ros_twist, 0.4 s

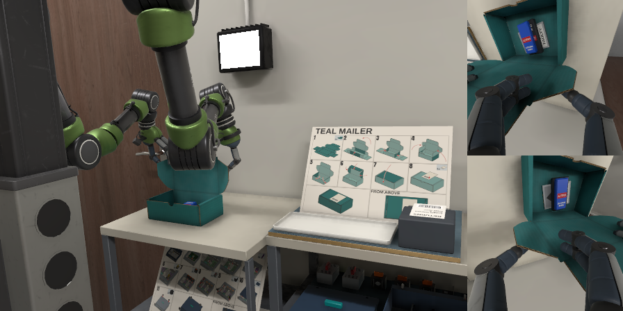R 587 -5 174, 15 42 -90, -18 90 39, 43, tips 0 -31 144, 12 29 145, -12 31 146. L 588 219 175, 16 -42 -89, 20 90 -39, 42, tips 0 30 145, 12 -28 146, -12 -31 146. Base. Camera -515 -710 418, 85 50 -16, 50 -87 -6

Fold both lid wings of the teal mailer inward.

right_twist: {linear: {x: -0.033, y: 0.020, z: -0.008}, angular: {x: 0.00, y: -0.16, z: -0.44}}
right_gripper: {position: 0.004}
right_thumb: {thumb_x: 0.000, thumb_y: 0.027, thumb_z: -0.005}
right_index: {index_x: 0.000, index_y: -0.025, index_z: -0.003}
right_middle: {middle_x: 0.000, middle_y: -0.027, middle_z: -0.005}
left_twist: {linear: {x: -0.031, y: -0.019, z: -0.009}, angular: {x: 0.07, y: -0.04, z: 0.52}}
left_gripper: {position: 0.001}
left_thumb: {thumb_x: 0.000, thumb_y: -0.027, thumb_z: -0.007}
left_index: {index_x: 0.000, index_y: 0.026, index_z: -0.005}
left_middle: {middle_x: 0.000, middle_y: 0.027, middle_z: -0.006}
cmd_vel: {linear: {x: 0.000, y: 0.000}, angular: {z: 0.000}}
